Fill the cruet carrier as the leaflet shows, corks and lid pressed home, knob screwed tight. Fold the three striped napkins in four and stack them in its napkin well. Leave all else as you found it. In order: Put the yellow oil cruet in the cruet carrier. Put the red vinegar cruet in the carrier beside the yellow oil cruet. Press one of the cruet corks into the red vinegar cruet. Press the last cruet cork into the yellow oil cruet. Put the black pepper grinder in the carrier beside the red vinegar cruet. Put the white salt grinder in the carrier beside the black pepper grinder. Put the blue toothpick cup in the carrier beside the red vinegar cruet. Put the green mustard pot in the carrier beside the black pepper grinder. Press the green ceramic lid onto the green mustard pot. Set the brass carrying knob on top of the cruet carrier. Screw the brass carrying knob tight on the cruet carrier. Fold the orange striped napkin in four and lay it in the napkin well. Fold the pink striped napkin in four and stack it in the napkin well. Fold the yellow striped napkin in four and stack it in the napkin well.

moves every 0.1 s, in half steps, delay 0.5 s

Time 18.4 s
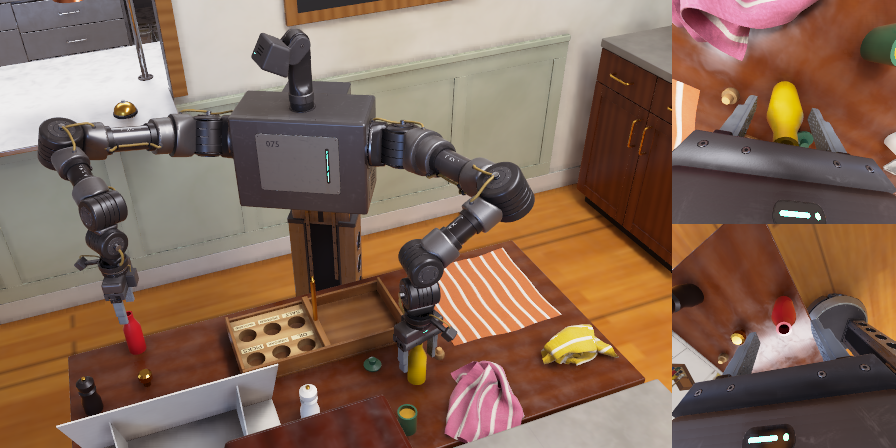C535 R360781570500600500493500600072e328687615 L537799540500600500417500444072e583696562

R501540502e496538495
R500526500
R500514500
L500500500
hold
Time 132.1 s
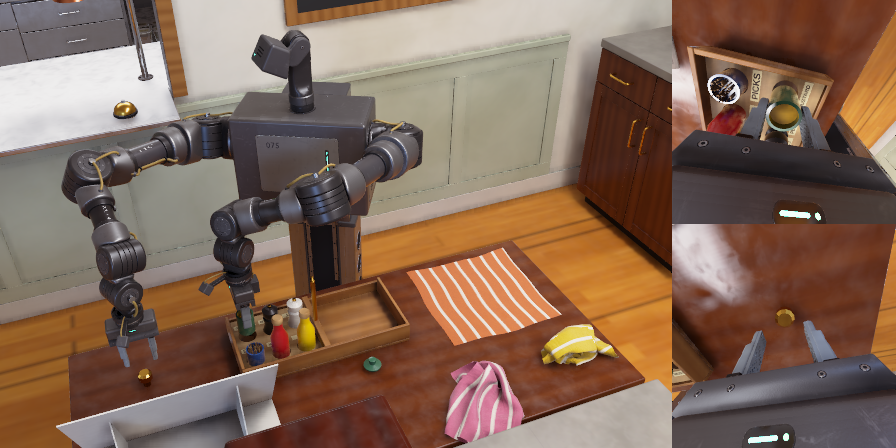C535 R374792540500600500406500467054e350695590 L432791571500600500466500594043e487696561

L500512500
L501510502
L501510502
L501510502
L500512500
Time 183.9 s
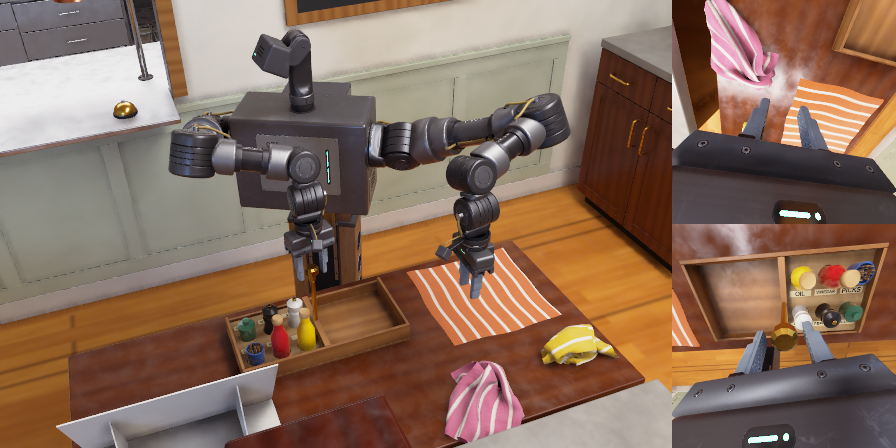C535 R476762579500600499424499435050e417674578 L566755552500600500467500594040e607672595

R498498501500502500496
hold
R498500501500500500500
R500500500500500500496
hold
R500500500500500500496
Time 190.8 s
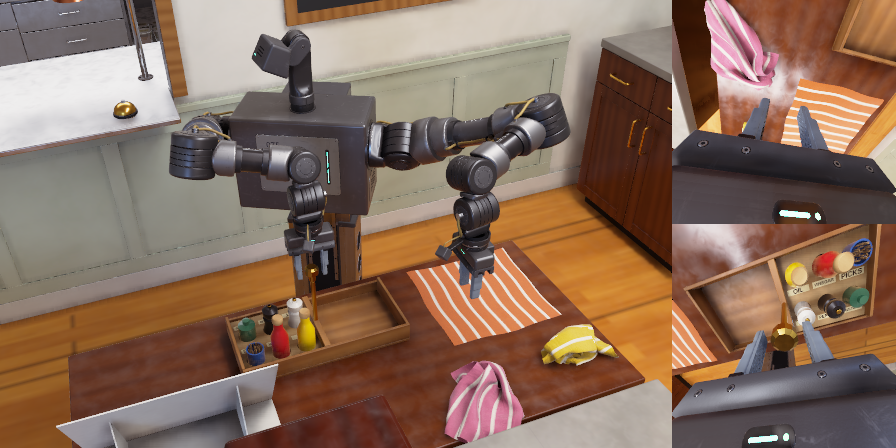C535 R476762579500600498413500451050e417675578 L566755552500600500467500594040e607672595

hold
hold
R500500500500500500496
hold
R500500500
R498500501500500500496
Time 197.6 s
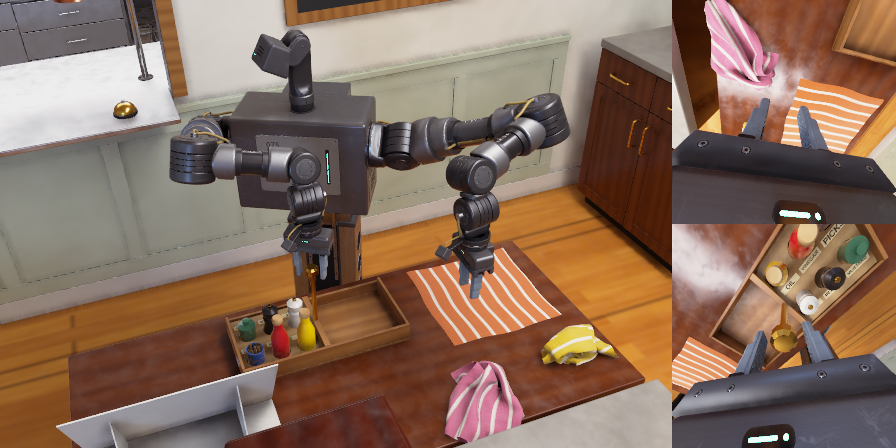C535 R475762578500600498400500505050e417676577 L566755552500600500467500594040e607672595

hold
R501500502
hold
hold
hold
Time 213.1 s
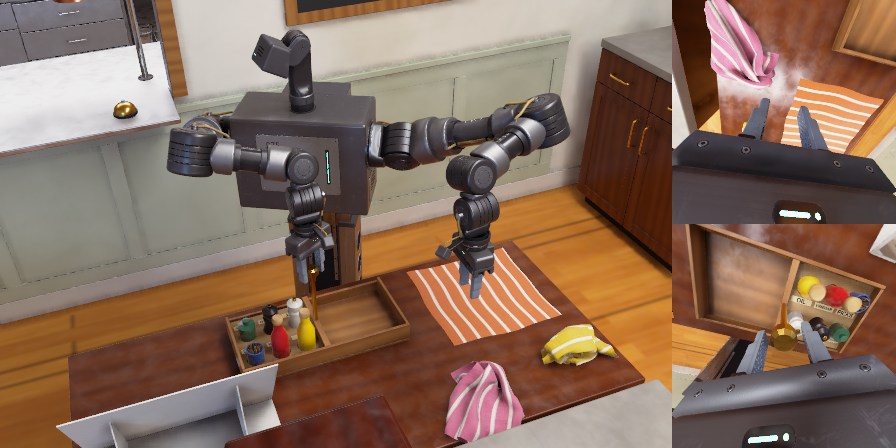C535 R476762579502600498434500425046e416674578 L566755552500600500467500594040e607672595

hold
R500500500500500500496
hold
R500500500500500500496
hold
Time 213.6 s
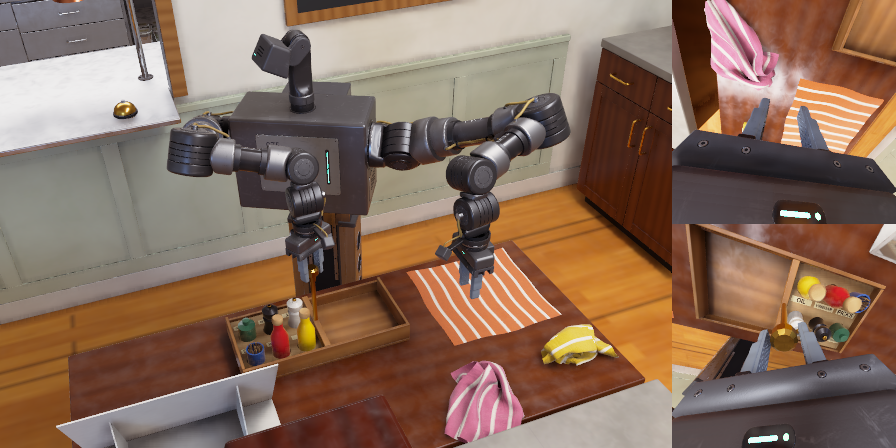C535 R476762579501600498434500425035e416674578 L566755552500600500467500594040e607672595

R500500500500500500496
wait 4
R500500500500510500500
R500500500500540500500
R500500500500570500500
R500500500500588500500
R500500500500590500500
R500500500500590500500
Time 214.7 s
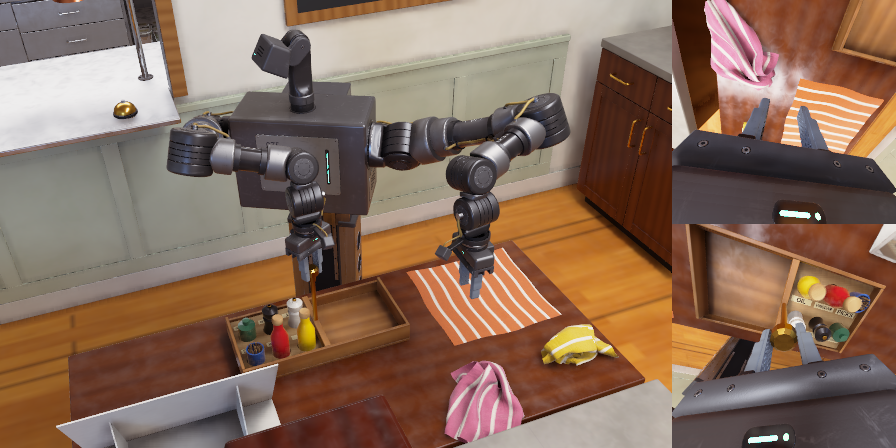C535 R476762579501600498433500426032e416674578 L566755552500600500467500594040e607672595

R500500500502590499500
R500500500500590497500
R500500500499590498500
R500500500499592498500
R500500500500592497500
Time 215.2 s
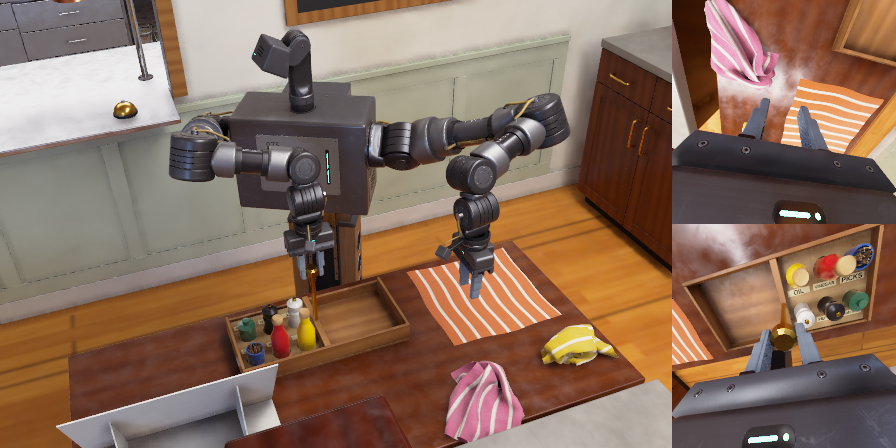C535 R476762579500600498402500482032e417677577 L566755552500600500467500594040e607672595

R500500500500592497500
R500500500500590497500
R500500500499590498500
R500500500499590498500
R500500500499590498500
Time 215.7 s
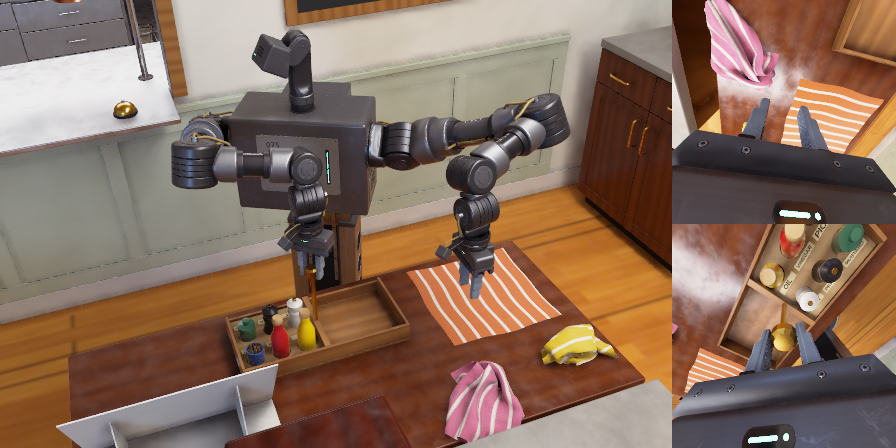C535 R476762579499600498416500554032e417681576 L566755552500600500467500594040e607672595

R500500500499590498500
R500500500499590498500
R500500500499590498500
R500500500499590498500
R500500500499590498500
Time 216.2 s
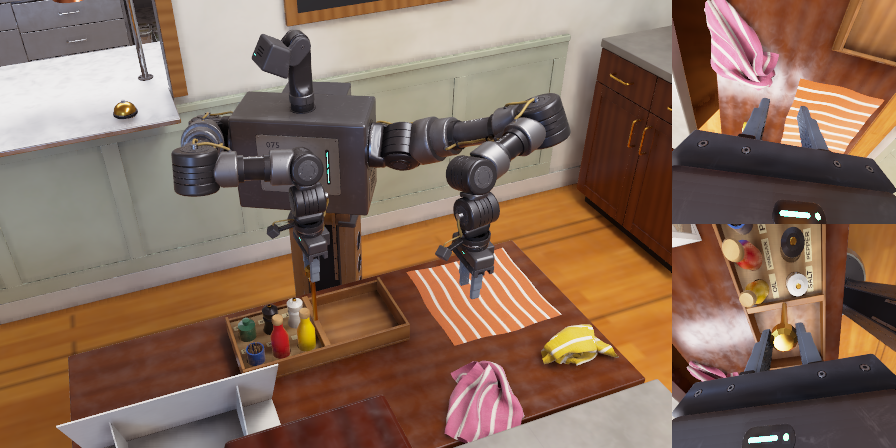C535 R476762579498600499475500597032e418684574 L566755552500600500467500594040e607672595

R500500500499580498500
R500500500499550498500
hold
hold
hold
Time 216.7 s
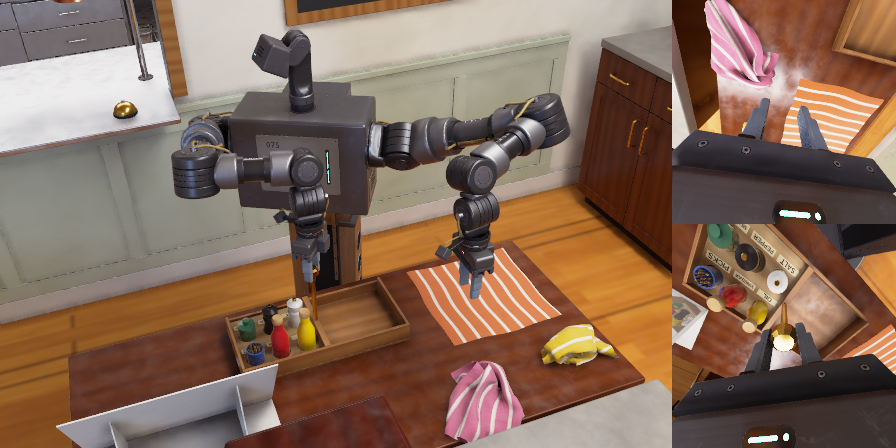C535 R476762579499600500548500588032e417685574 L566755552500600500467500594040e607672595

R500500500500500500518
hold
hold
hold
hold
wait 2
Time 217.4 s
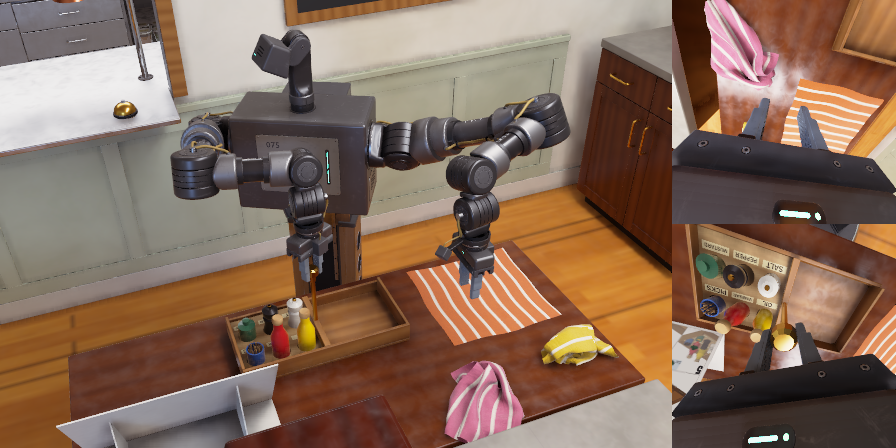C535 R476762579499600501566500575032e417685574 L566755552500600500467500594040e607672595

R500500500499500498500e497490503
Re495482504
R500498500497500497500
Re495486504
hold
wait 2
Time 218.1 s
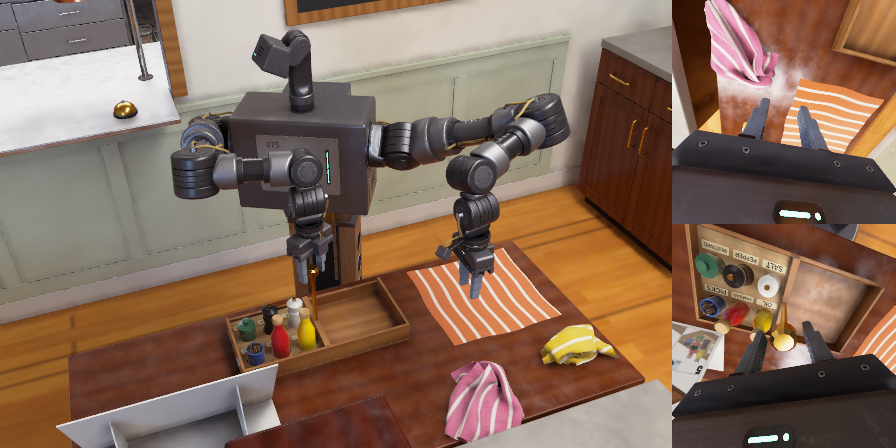C535 R476762578499600500566500575050e417683575 L566755552500600500467500594040e607672595

hold
R498500501500474500500
R498500501500426500500
R498500501498384501500
R500500500498366501500
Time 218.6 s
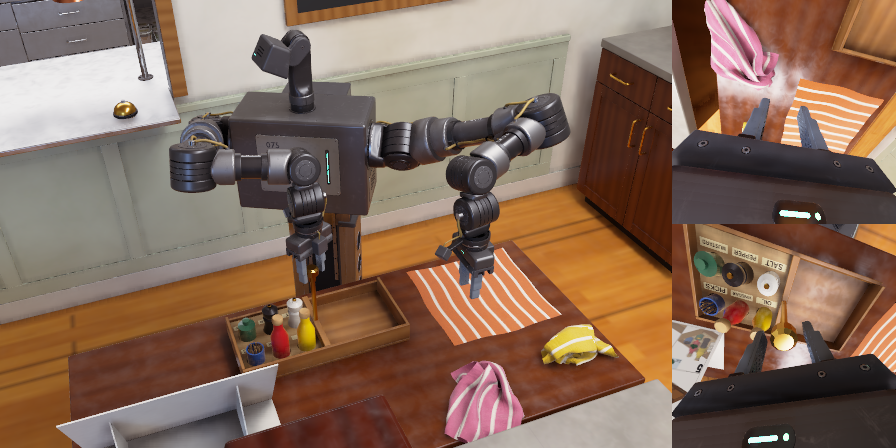C535 R476762578500600499566500575050e416682575 L566755552500600500467500594040e607672595

R500500500500364503500
R499500498501364502500
R500500500500364500500
R498500501500364500500
R498500501498364501500
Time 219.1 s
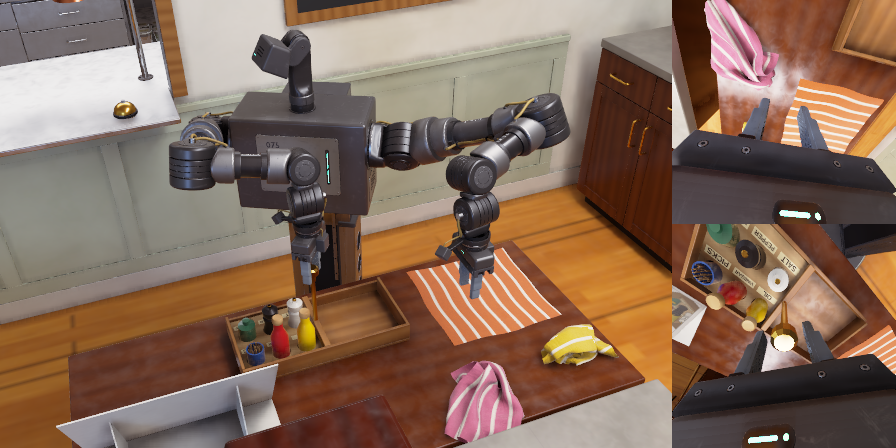C535 R476762579501600499509501600050e416680576 L566755552500600500467500594040e607672595

R498500501498364501500
R500498500500364500500
R500498500500362500500
R500500500500364500500
R498500501498364501500
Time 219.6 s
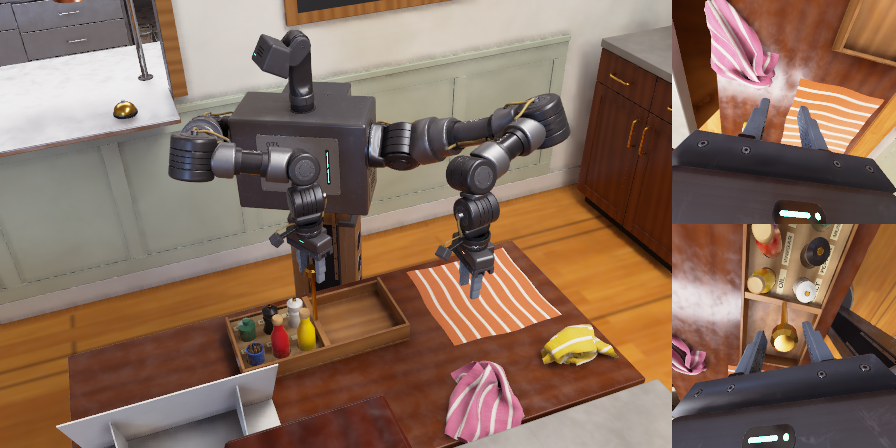C535 R476762579500600500414500551050e417676577 L566755552500600500467500594040e607672595

R498500501498392501500
R500500500500438500500
R500500500
hold
R500500500500500500500
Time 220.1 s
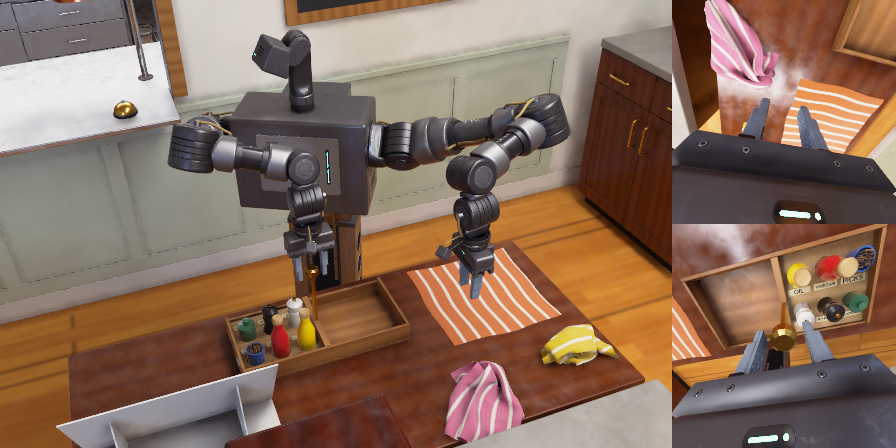C535 R476762579500600499416500445050e418671579 L566755552500600500467500594040e607672595

hold
hold
hold
hold
R498498501500500500496
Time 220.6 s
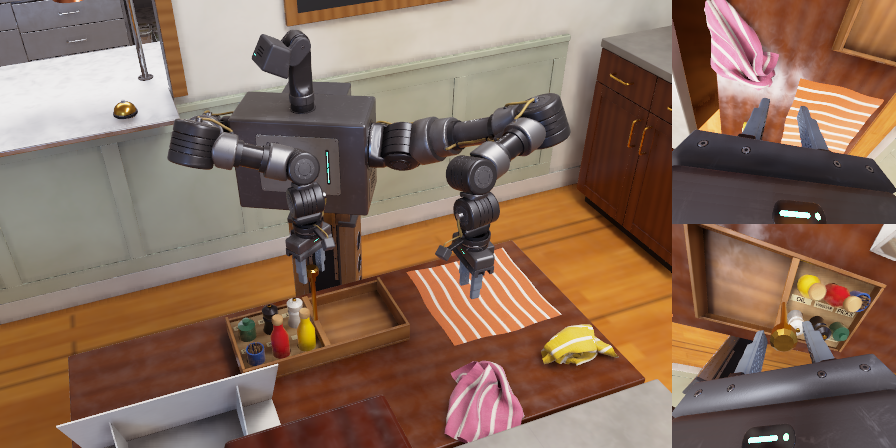C535 R476762578500600500434500425050e418670580 L566755552500600500467500594040e607672595

hold
R500500500500500500496
R500500500
R500500500500500500496
hold
R498500501500500500496
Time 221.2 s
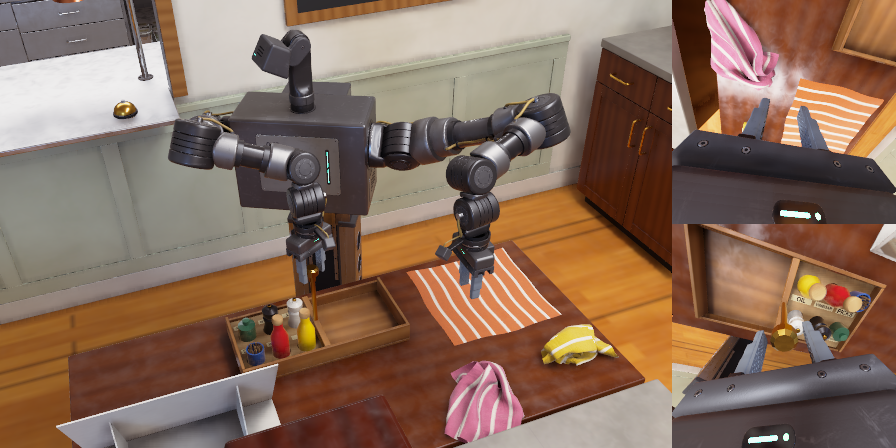C535 R476762579500600499434500424046e418670580 L566755552500600500467500594040e607672595

hold
R500500500500500500496
hold
R500500500500500500496
hold
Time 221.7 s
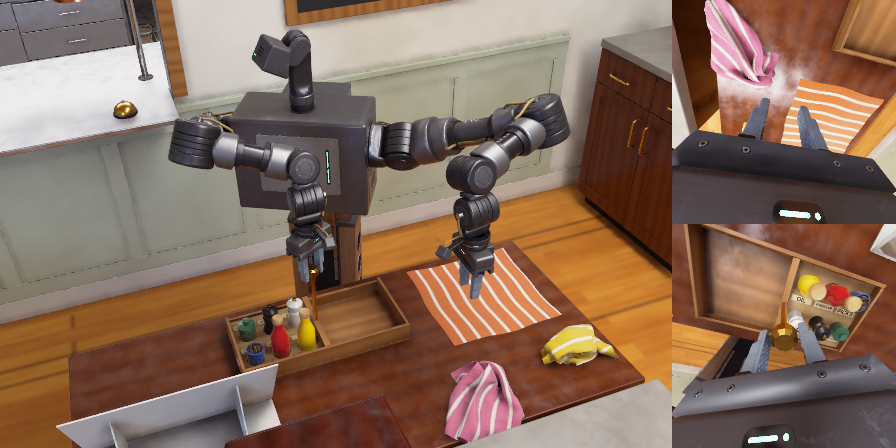C535 R476762579500600499434500424035e418670580 L566755552500600500467500594040e607672595

R500500500500500500496
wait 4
R500500500500518500500
R500500500500550500500
R500500500500576500500
R500500500500588500500
R500500500499592498500
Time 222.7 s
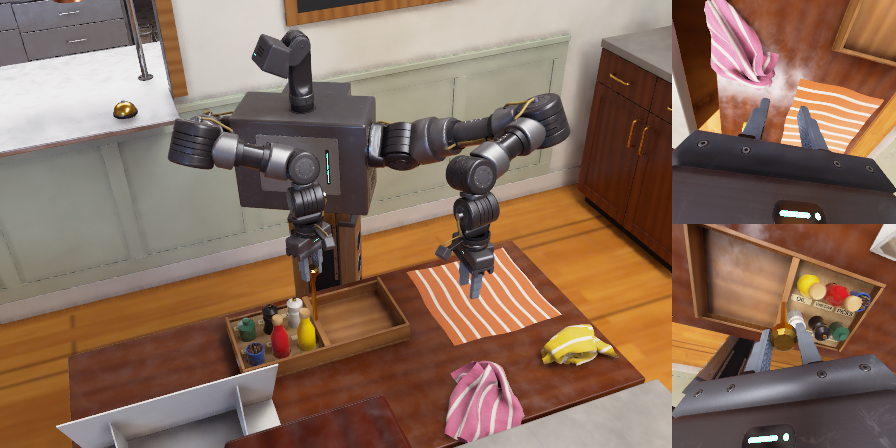C535 R476762579500600499434500425032e418670580 L566755552500600500467500594040e607672595

R500500500499592498500
R500500500499592498500
R500500500502590499500
R500500500500590497500
R500500500500590497500
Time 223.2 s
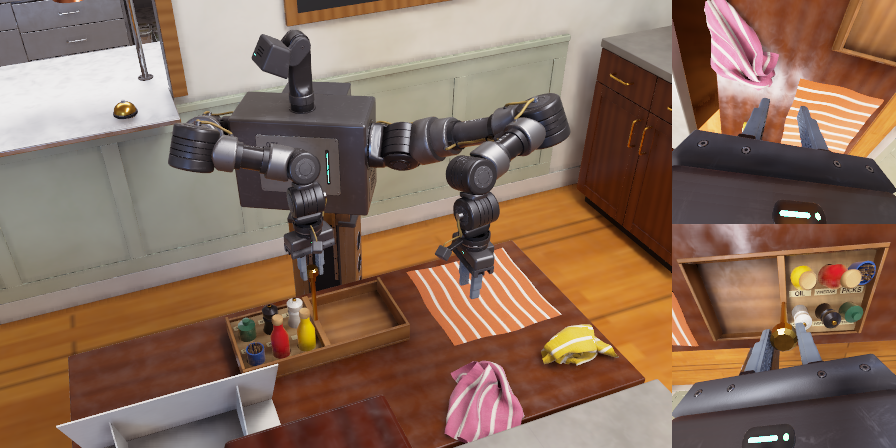C535 R476762579500600499407500464032e417673578 L566755552500600500467500594040e607672595

R500500500499590498500
R500500500499590498500
R500500500500592497500
R500500500500592497500
R500500500502592499500
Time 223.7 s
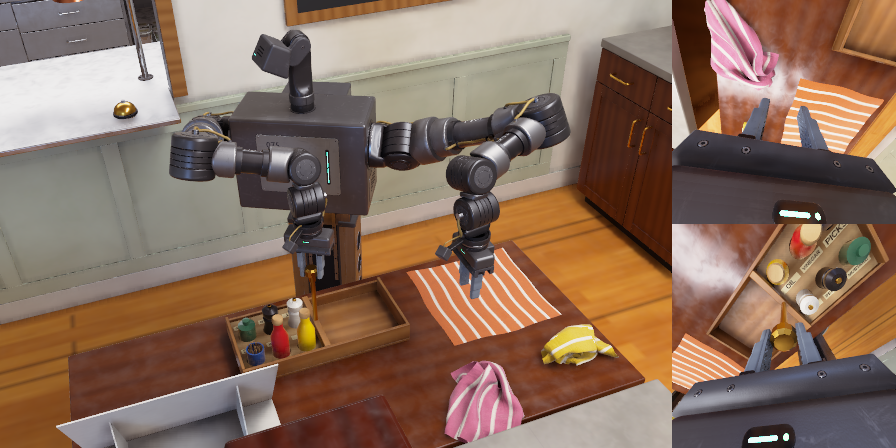C535 R476762579500600499407500538032e417677577 L566755552500600500467500594040e607672595

R500500500500582500500
R500500500499560498500
R500500500499542498500
R500500500499534498500
R500500500499536498500
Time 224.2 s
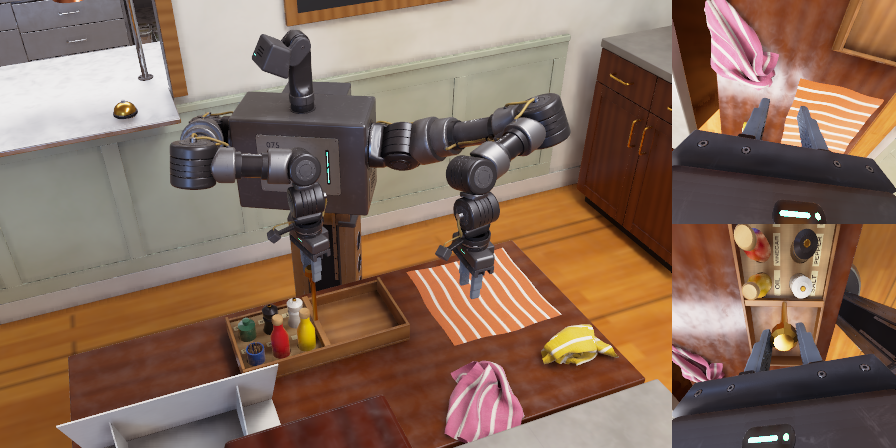C535 R476762579500600500456500590034e417681575 L566755552500600500467500594040e607672595

R500500500500554500500
R498500501500488500500
hold
hold
hold
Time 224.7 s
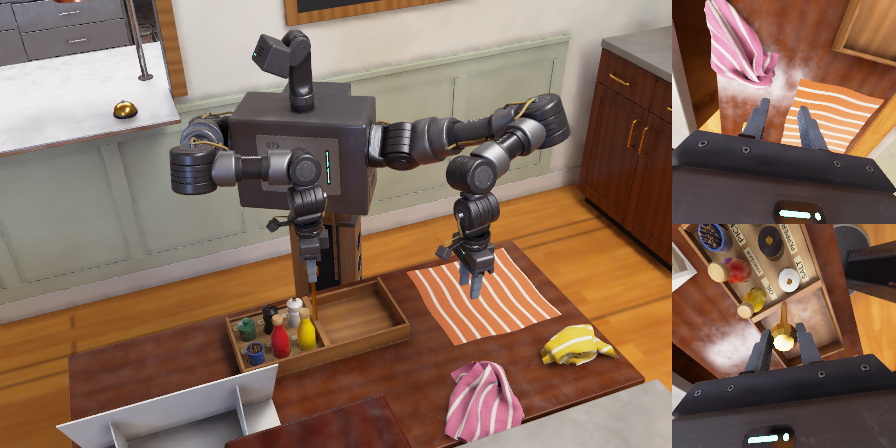C535 R476762579500600500497500600033e416683575 L566755552500600500467500594040e607672595

hold
R500500500500500500517
hold
hold
hold
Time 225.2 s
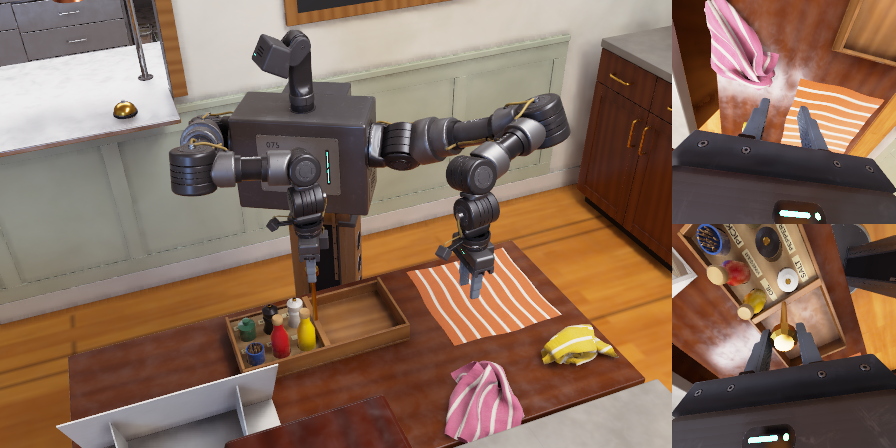C535 R476762579500600500496500600033e416683575 L566755552500600500467500594040e607672595

hold
hold
hold
R498500501500476500500
R498500501500430500500
R498500501500392500500
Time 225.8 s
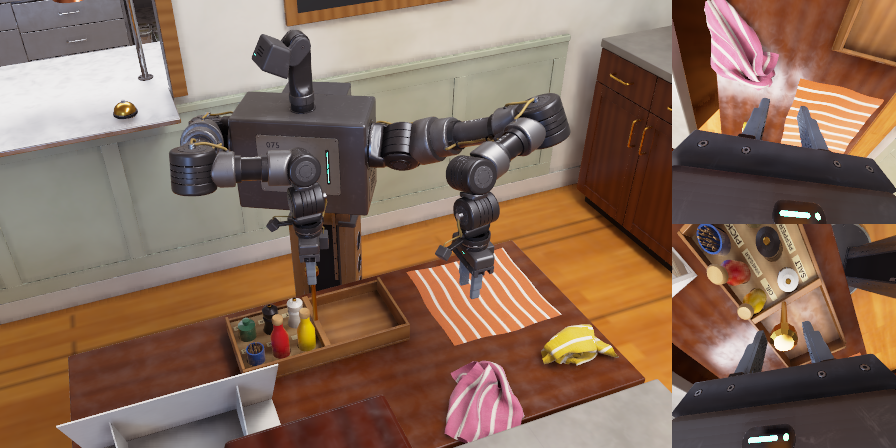C535 R476762579500600500496500600050e416683575 L566755552500600500467500594040e607672595

R499498498498376501500
R500498500498374501500
R500500500500398500500
R498500501500442500500
R498500501
hold
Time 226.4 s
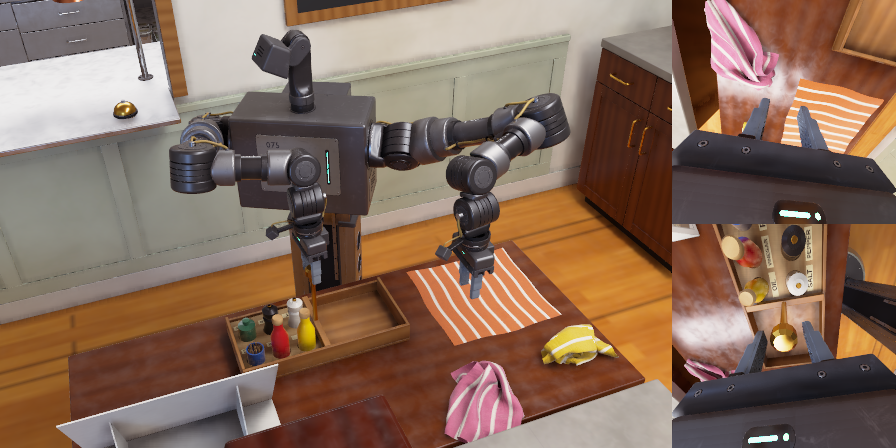C535 R476762579500600500441500581050e416681575 L566755552500600500467500594040e607672595

R500500500
hold
hold
R500500500500500500496
hold
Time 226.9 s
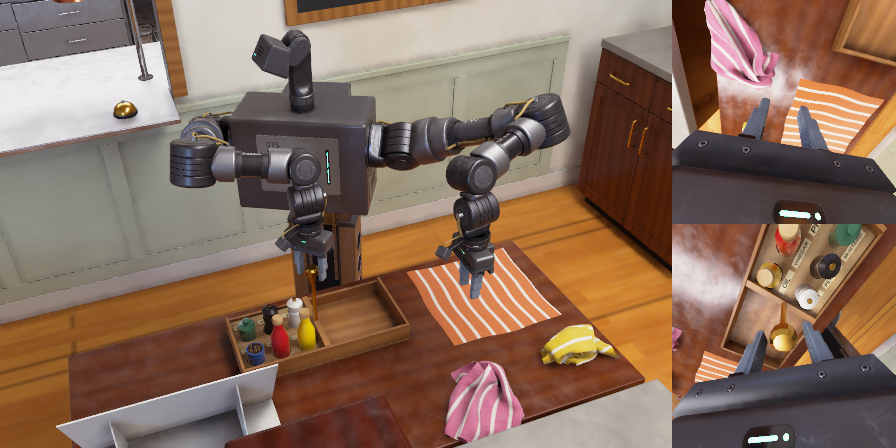C535 R476762579500600499411500546050e417679576 L566755552500600500467500594040e607672595

hold
R500500500500500500496
hold
R498500501500500500496
hold
R498500501500500500496
hold
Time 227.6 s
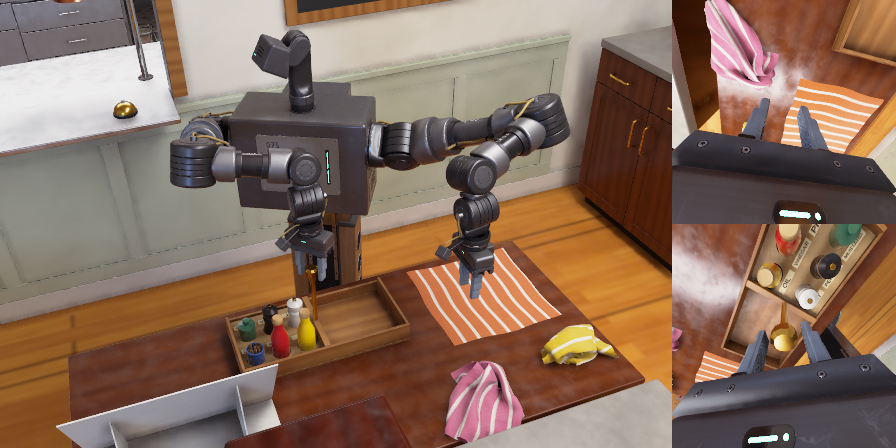C535 R476762579500600499411500546042e417679576 L566755552500600500467500594040e607672595

R500500500500500500496
hold
R500500500500500500496
hold
R500500500500500500505
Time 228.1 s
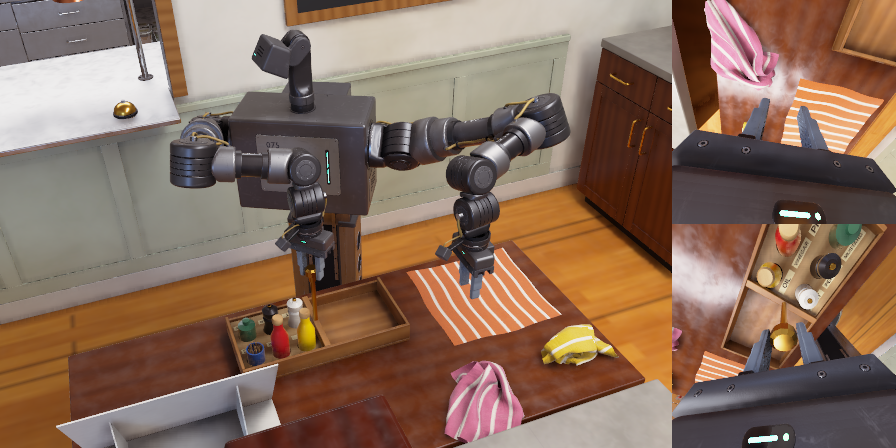C535 R476762579500600499411500546033e417679576 L566755552500600500467500594040e607672595

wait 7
R500500500500506500500
R500500500500514500500
R500500500500522500500
R500500500500526500500
R500500500500526500500
R500500500500520500500
R500500500500514500500
R500500500500512500500
R500500500500512500500
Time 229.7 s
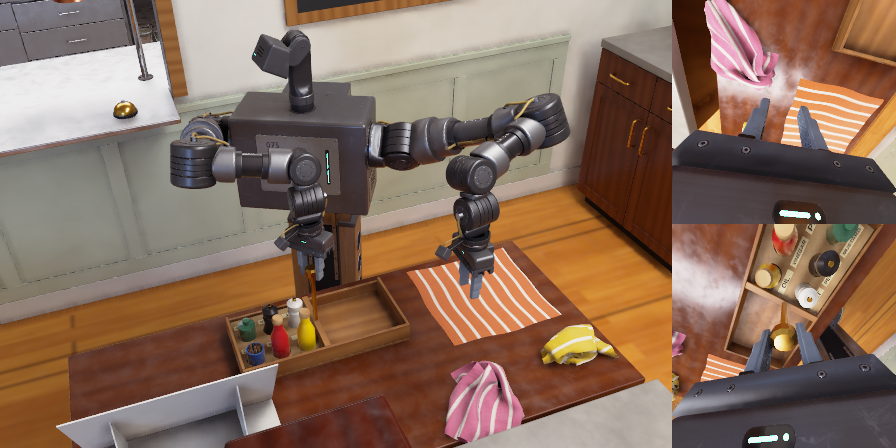C535 R476762579500600499416500554033e417680576 L566755552500600500467500594040e607672595

R500500500500510500500
R500500500500510500500
R500500500500510500500
R500500500500512500500
R500500500500498500500
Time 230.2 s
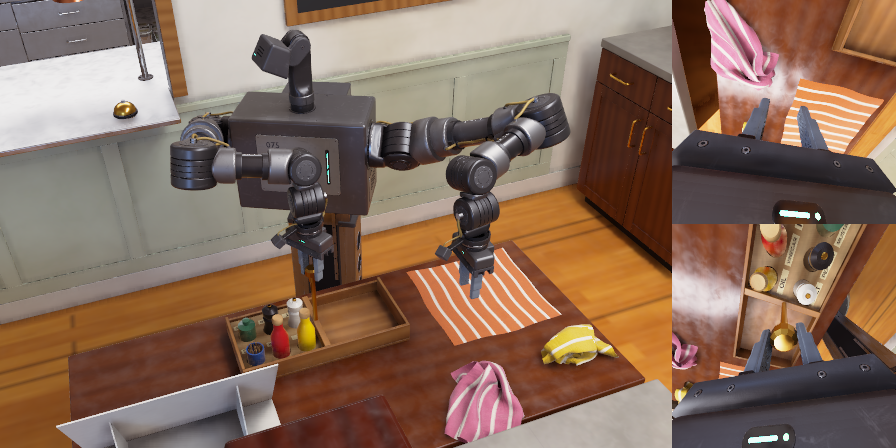C535 R476762579500600499423500564033e417681575 L566755552500600500467500594040e607672595

hold
hold
hold
hold
R500500500500500500517
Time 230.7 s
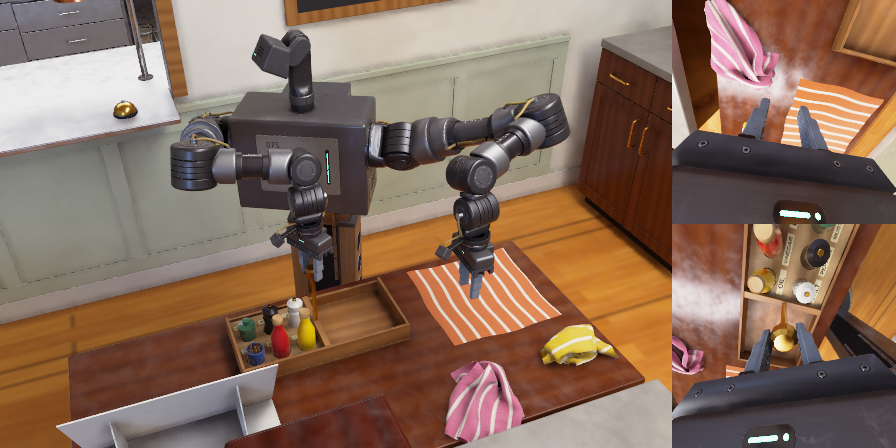C535 R476762579500600500428500569033e417681575 L566755552500600500467500594040e607672595

hold
hold
hold
hold
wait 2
R498500501500484500500
